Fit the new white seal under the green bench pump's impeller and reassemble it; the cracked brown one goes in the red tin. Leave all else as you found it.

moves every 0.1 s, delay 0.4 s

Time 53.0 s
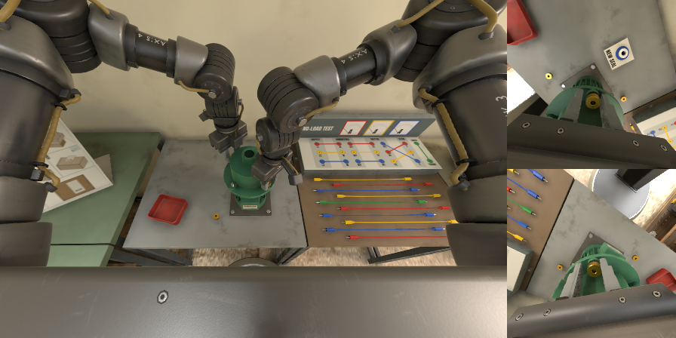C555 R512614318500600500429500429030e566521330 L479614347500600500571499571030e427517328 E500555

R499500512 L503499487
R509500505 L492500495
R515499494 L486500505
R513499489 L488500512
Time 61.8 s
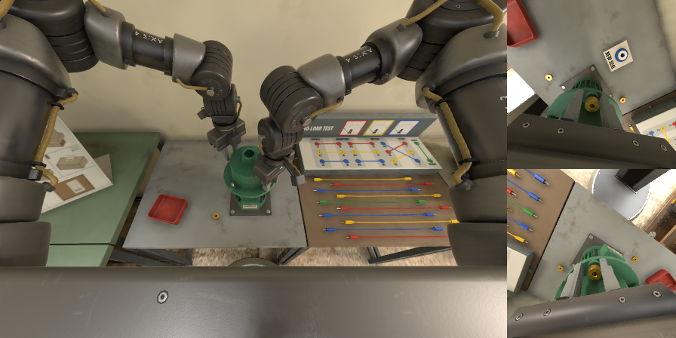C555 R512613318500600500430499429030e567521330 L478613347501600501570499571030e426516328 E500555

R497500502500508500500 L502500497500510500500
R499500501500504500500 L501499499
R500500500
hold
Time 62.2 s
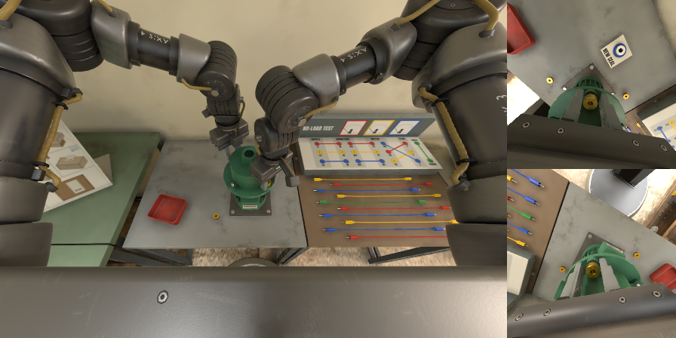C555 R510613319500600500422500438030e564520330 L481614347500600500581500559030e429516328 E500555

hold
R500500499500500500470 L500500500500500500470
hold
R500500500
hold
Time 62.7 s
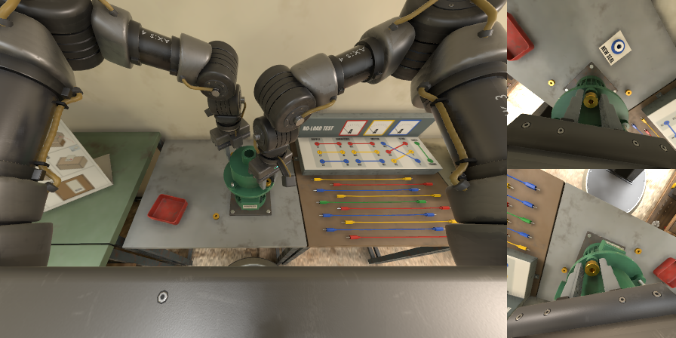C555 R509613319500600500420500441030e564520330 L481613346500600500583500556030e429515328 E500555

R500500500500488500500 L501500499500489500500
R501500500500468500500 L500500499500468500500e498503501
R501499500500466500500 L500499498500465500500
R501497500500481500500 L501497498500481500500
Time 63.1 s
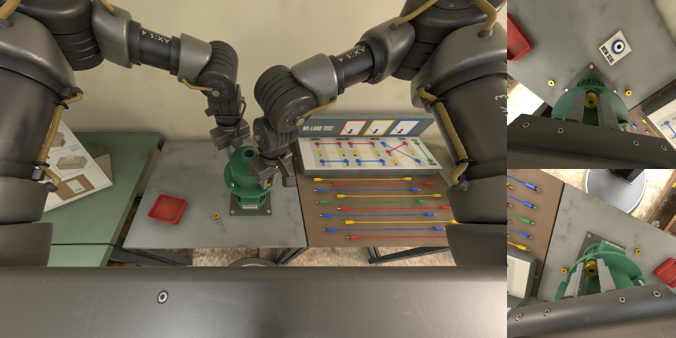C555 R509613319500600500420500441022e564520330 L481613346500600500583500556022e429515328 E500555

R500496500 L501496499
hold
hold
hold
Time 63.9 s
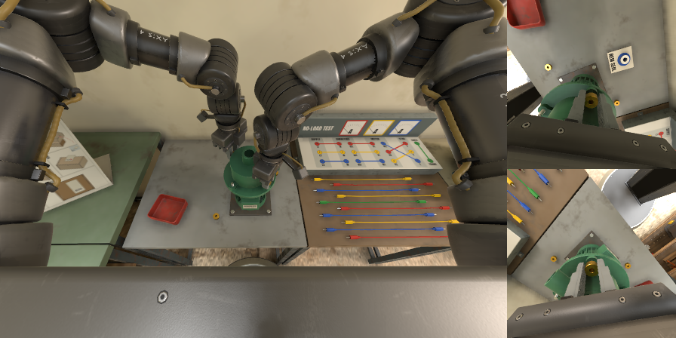C555 R509612319500600500448500415022e564519330 L481612346500600500556500583022e428516328 E500555

R526475486e526477488 L469474503500497500500
R537493481500499499500 L456492505500496500500
R537517482499498500500 L456515506499494500500
R530535487499498500500 L463533506499494500500e472519502
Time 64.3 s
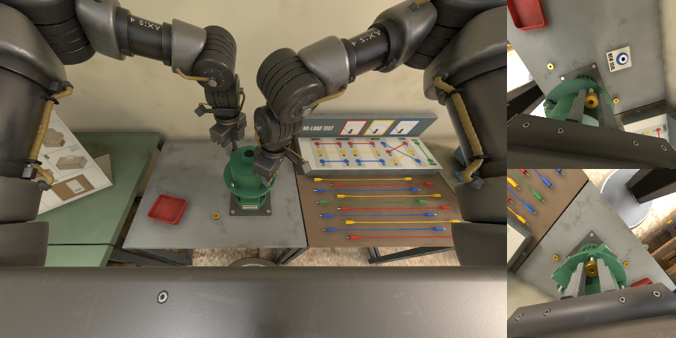C555 R511603318500600500448500415022e568510326 L479603346500600500555500583022e424509325 E500555

R519547492 L476546504500494500500
R509551496500499499500 L488551502501494500500
R503553498500498500500 L495554500501495500500
R500553500 L499553500500496500500
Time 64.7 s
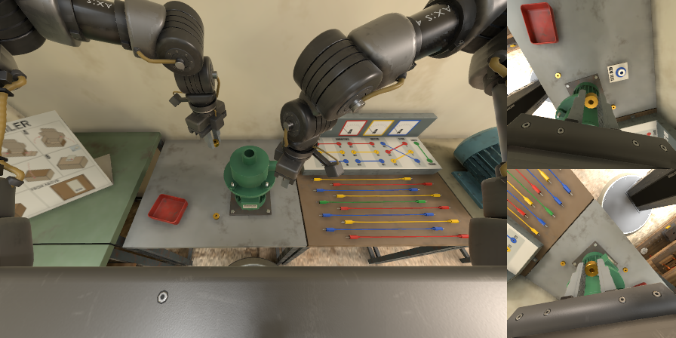C554 R523602312500600500449500414022e579510325 L464601348500600500550500586022e412509324 E500555

R500553500501499500500e492548508 L501554500500497500500e507536510
R501553500e493545505 L501554500
R500552500 L500553500
R500550500 L499551499
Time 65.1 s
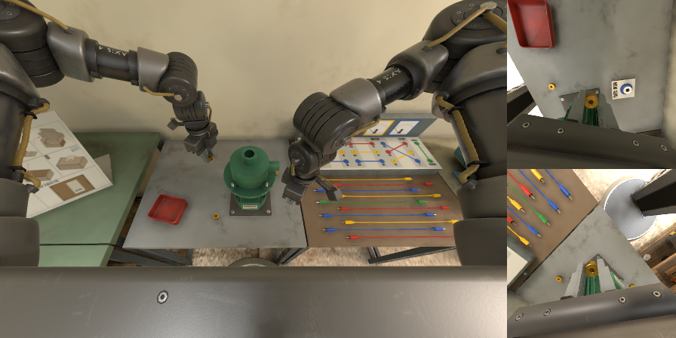C555 R529623309500600499451500413022e579529331 L457623349500600500543500590022e408524327 E500555

R500543499 L500544499e503540502
R500534499 L501534500e501535500
R500523500 L500523500
R500514500 L499515500
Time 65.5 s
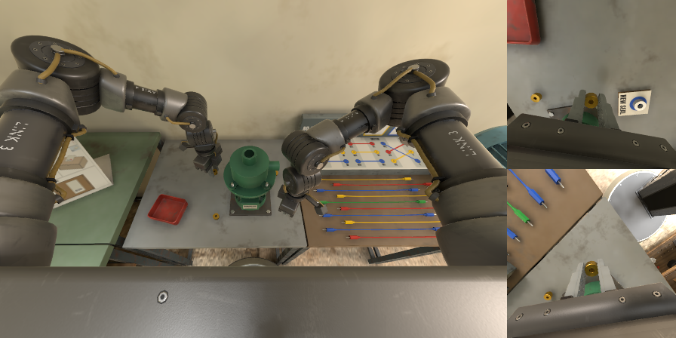C555 R529646309500600500452500412022e577550333 L457646349500600500540500591022e411540331 E500555

R500507499 L500508499
hold
hold
R500501500500500500511 L500501500500500500540
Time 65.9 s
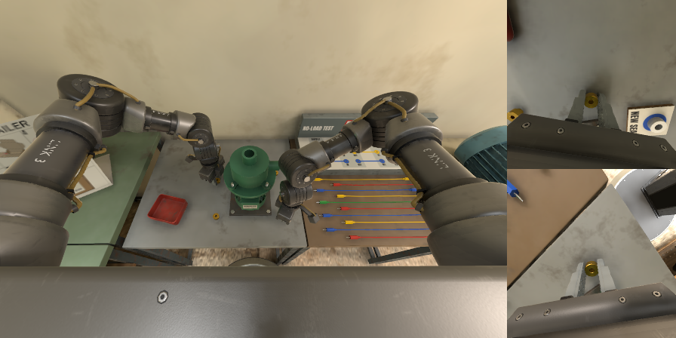C555 R529662309500600500452500412022e577564332 L457662349500600500540500591022e412554331 E500555

hold
hold
hold
hold
R500499500
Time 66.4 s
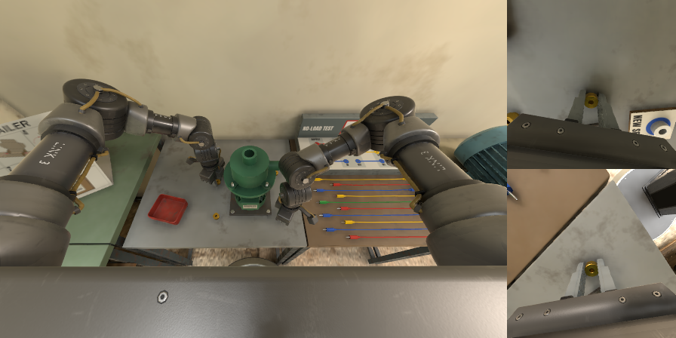C555 R529663309500600500452500412022e577565332 L457663349500600500540500591022e413556332 E500555

R500498500 L500498499
R500492500 L500492500
R500484500 L500483500
R500472500 L500470500
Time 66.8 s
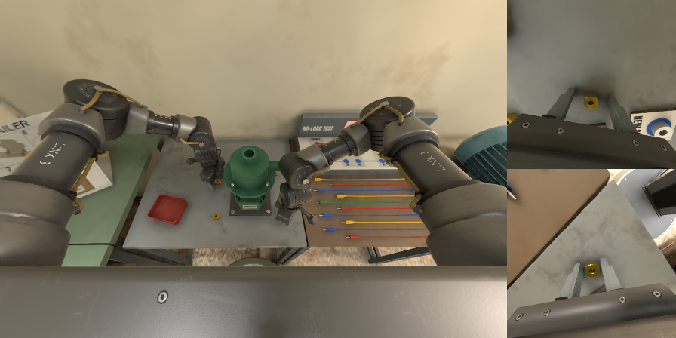C555 R529664309500600500452500412033e577565331 L457664349500600500540500591062e413556331 E500555

R500461499e499466504 L500458499
R500453500e500456504 L500450500
R500450499 L500448499
R500449499 L501447500499504501500
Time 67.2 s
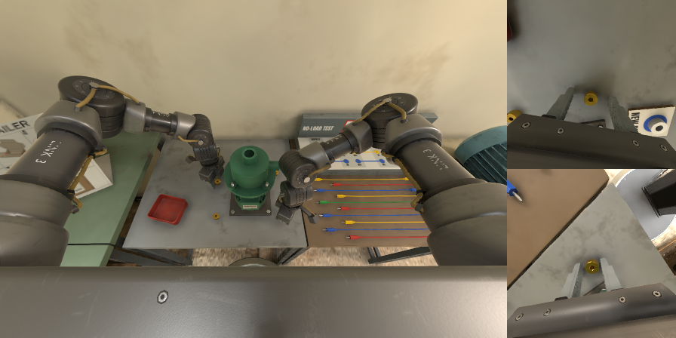C555 R529659309500600500452500412033e577560332 L457659349500600500541500591062e411551331 E500555

R500449500 L501448500499508500500e497460493
R501448501499499500500 L500449500500513500500
R504449502499497500500 L500450499500517500500
R510451507500493500500e520454483 L501450499500519500500
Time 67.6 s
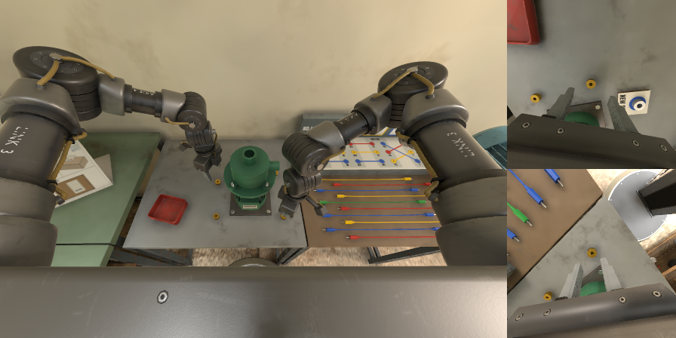C555 R529641309500600501452501412033e577546333 L457640349500600501540499591062e408539330 E500555

R516456511500489500500 L501452500499518500500
R520464515499485500500 L503453500499518500500
R522473517499483500500e530476480 L505456498500518501500
R523481517500482500500e525477480 L510462496500518501500
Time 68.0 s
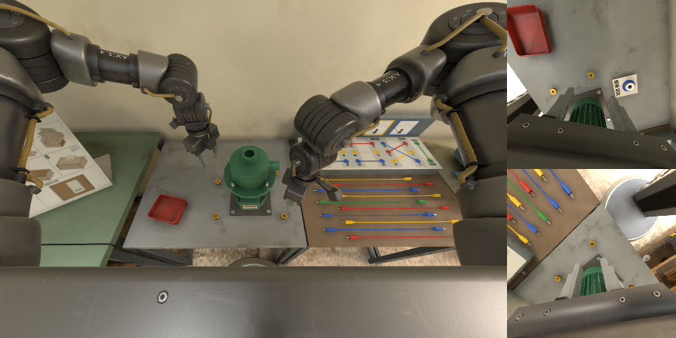C555 R530619310500600500454500411033e581525330 L458618349500600501556499583062e407522326 E500555

R523486517500482499500e524486484 L515468493500519500500
R522489516500483499500e522495487 L522475490500519500500
R520492514500486500500e519498489 L528481488500518500500
R513496508500491500500 L535488486500518500500
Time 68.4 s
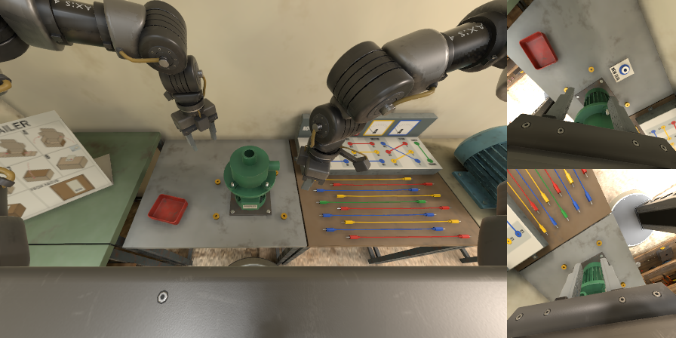C555 R537603316500600500473500404033e594511321 L458598348500600500577500564062e407508321 E500555

L540494483499518500500e532490500
L543498481499518500500
R499500500 L543501480500518500500
L540511482500517499500
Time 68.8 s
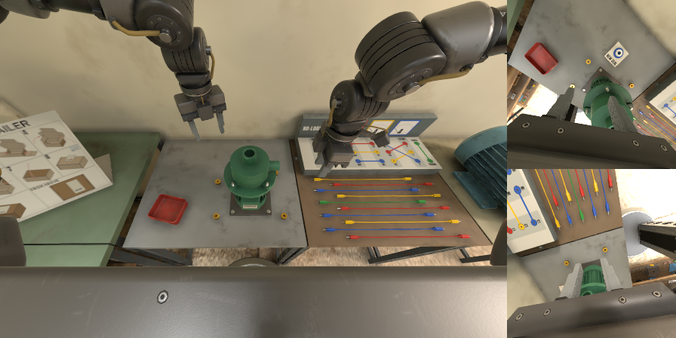C555 R548598323500600500499500400033e605507314 L469585344500600500593500537062e417499319 E500555

L535522485500514499500
L521528492500508500500
L507530497
L499524500
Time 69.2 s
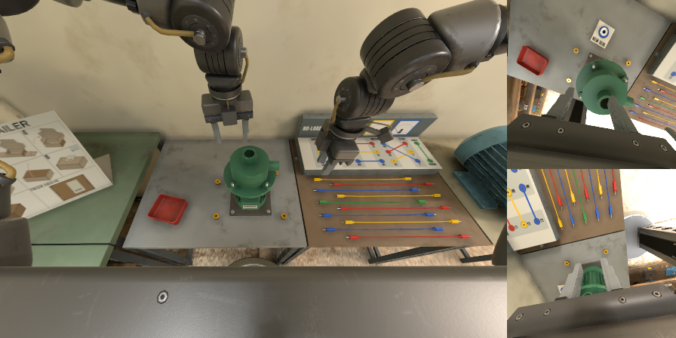C555 R548597323500600500501500400033e605507314 L485585337499600500599501514062e429497319 E500555

L498516500
L499507500
hold
hold
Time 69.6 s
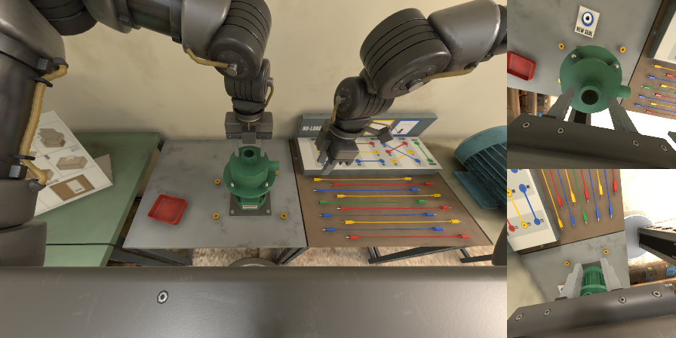C555 R548598323500600500501500400033e604507314 L495596332499600500600501500062e438503323 E500555

hold
L500500500500500499460
L500500499500500499460
L500500499500500500460
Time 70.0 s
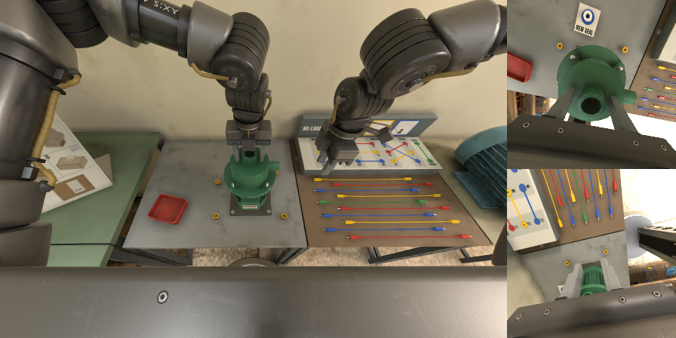C555 R548598323500600500501500400033e605507314 L495600333500600500600500500062e438506324 E500555

L500500500500500500460
L500500500500500500490
L500500500500500500490
L500498500500500500490
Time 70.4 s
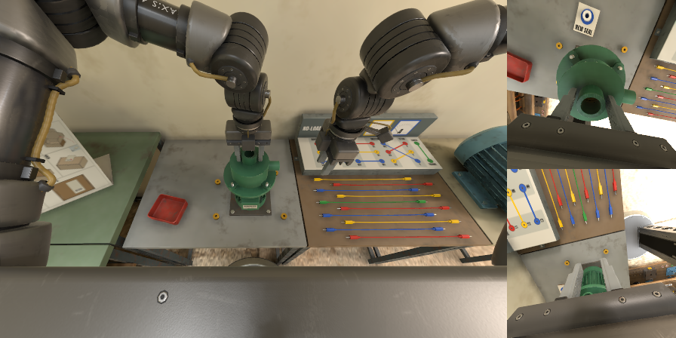C555 R548598323500600500501500400033e605507314 L495600332500600500600500500047e438506324 E500555

L500492500e501492496
L500482500e499486493
L501466500e497477488
L500453500
L494443502
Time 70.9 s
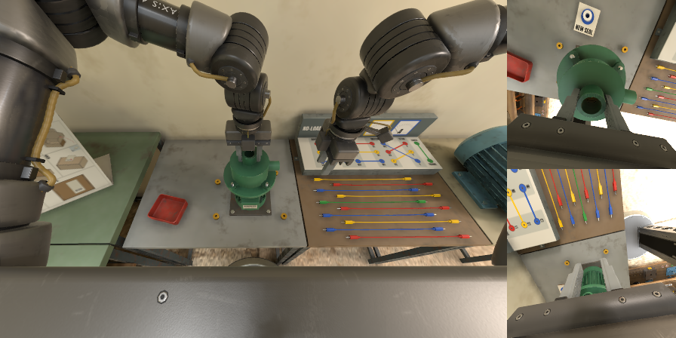C555 R548598323500600500501500400033e605507314 L495600332500600500600500500044e438506324 E500555

L485447506
L470465514
L457485520
L451494524
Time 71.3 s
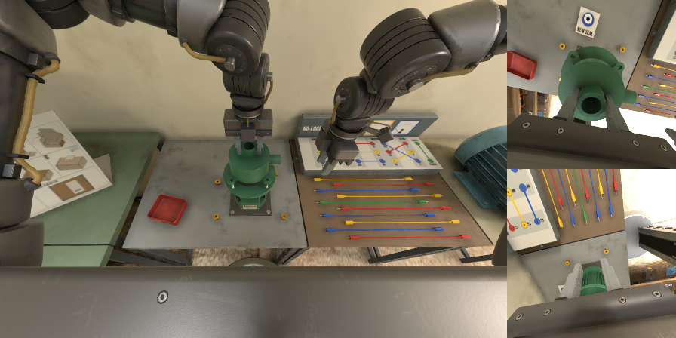C555 R548598323500600500501500400033e605507314 L495589332500600499600500500044e437499319 E500555

L450496524e465500495
L452495522e468500494
L454496520e470501494
L454499521e473504495
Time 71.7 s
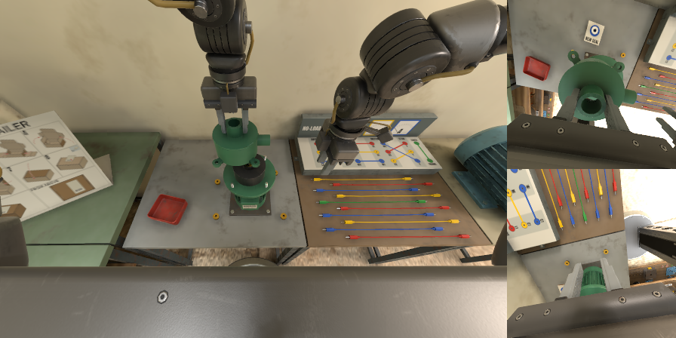C555 R548598323500600500501500400033e604507314 L483575338500600500600500500044e426491315 E500555

L453504522e475507497
L455511522e477510499
L458518520e480513501
L461524517e482517504
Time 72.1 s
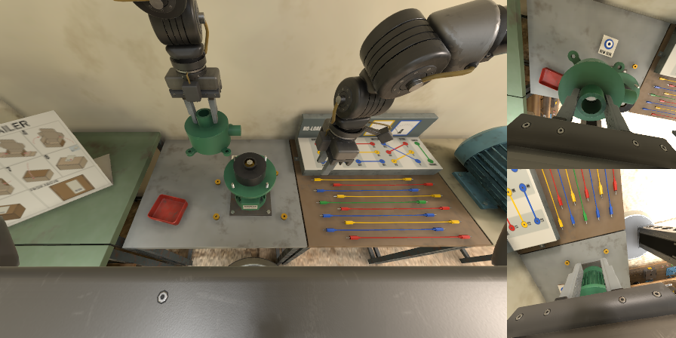C555 R548598323500600500501500400033e605507314 L462576348500600500600500500044e412493313 E500555

L466528516e484520506
L468532515e485524508
L469534514e484530509
L469534514e486531508
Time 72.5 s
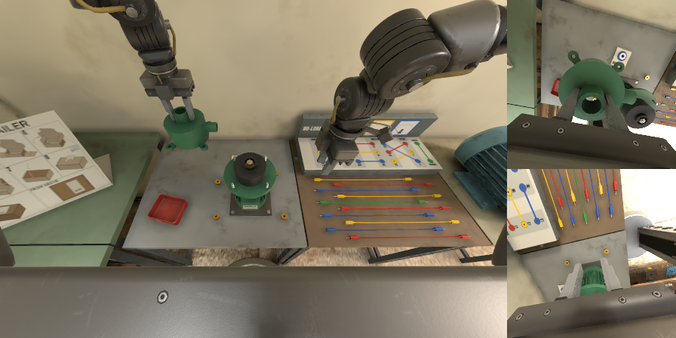C555 R548598323500600500501500400033e605507314 L441584359500600500600500500044e400500313 E500555

L470534514e488532508
L470534514e489533507
L471533514
L471534514e495532507
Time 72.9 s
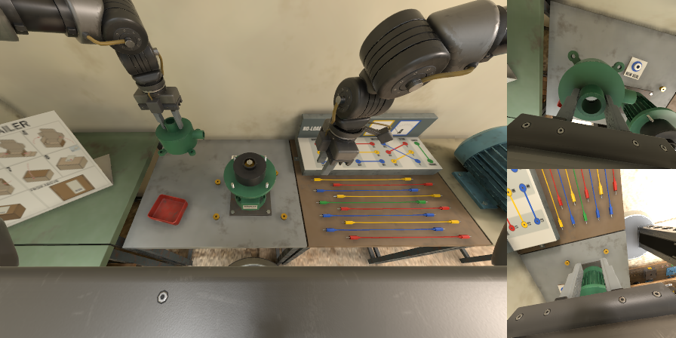C555 R548598323500600500501500400033e605507314 L428599365500600500600500500044e394509316 E500555

L473535513
L479539510e498537506
L486541507
L494536503
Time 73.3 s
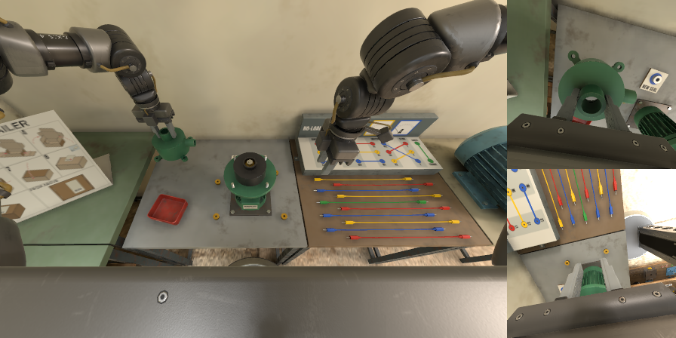C555 R548597323500600500501500400033e605507314 L414616372500600499600500500044e390524319 E500555

L500526501
L503515499
L503507499
L503501499
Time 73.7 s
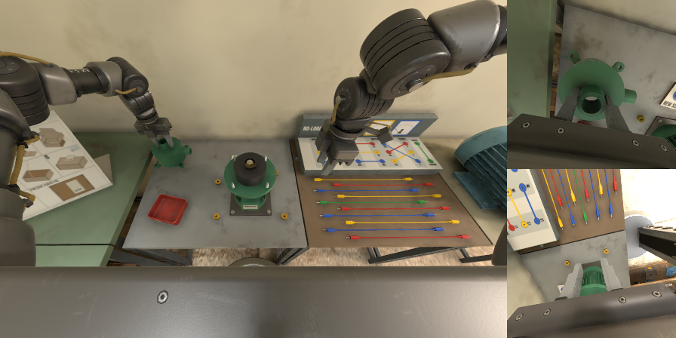C555 R548598323500600500501500400033e605507314 L404635376500600499600500500044e389540322 E500555

hold
L502497499
hold
L502502499500500500516
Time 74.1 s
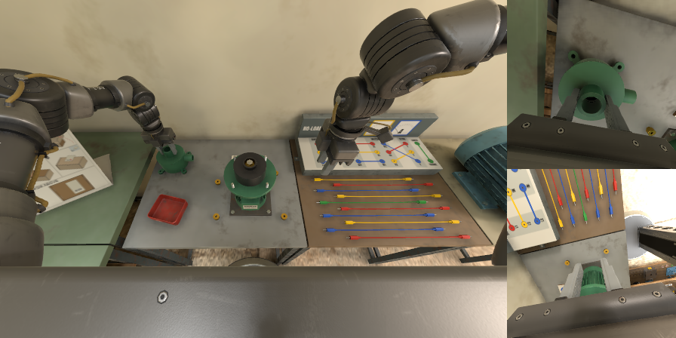C555 R548598323500600500501500400033e605507314 L403646377500600500600500500044e390547323 E500555

hold
hold
hold
L499499500
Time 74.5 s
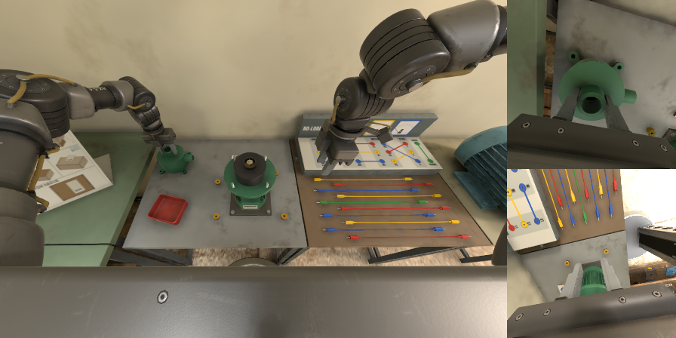C555 R548598323500600500501500400033e605507314 L403646377500600500600500500044e391547323 E500555

L499492499
L500482499
L502467499
L505456497500498500500
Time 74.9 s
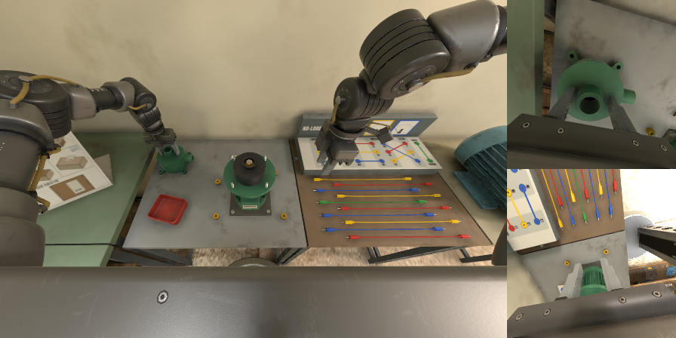C555 R548598323500600500501500400033e605507314 L403646377500600500600500500060e391548324 E500555

L516454492500492500500
L528458486500485500500
L538466481499481500500e500478496
L544471479499478500500e507476499
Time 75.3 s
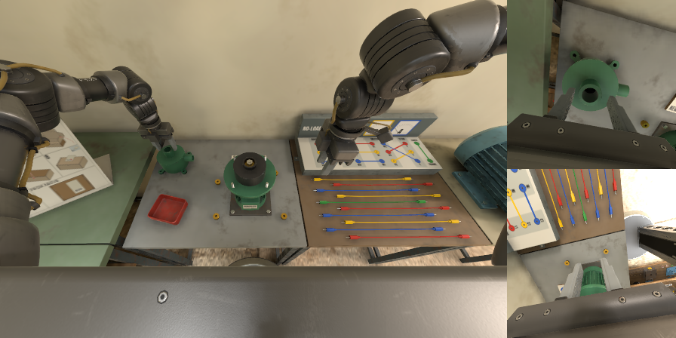C555 R548598323500600500501500400033e605507314 L404636377500600500600500501060e389543323 E500555

L546474478499477500500e512474500
R500500500 L546474477499476500500e515475501
L545475477499477500500e517475501
L546475478500477499500e521475502
